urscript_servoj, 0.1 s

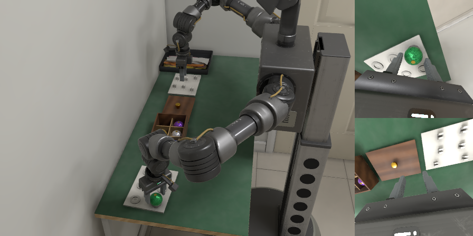R joints 112 36 -119 112 -69 10 -18, 496 -270 153, 0 0 -100, 2 -100 0, 45. L joints 102 63 -123 111 -59 -4 94, 458 423 56, 10 -9 -99, 65 76 0, 56. Torso joints 704. Base. Camera 140 1292 1120, 19 -77 -61, -98 -22 -4
servoj([1.9478, 0.6262, -2.0749, 1.9472, -1.2045, 0.1785, -0.3086]) # right
rq_move(151) # right
servoj([1.7744, 1.0997, -2.1509, 1.9332, -1.0312, -0.0615, 1.6455]) # left
rq_move(125) # left
set_torso([0.704])
set_base([0.000, 0.000, 0.0000])

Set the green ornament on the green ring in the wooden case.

servoj([1.7740, 1.0996, -2.1509, 1.9319, -1.0309, -0.0609, 1.6446]) # left
rq_move(131) # left
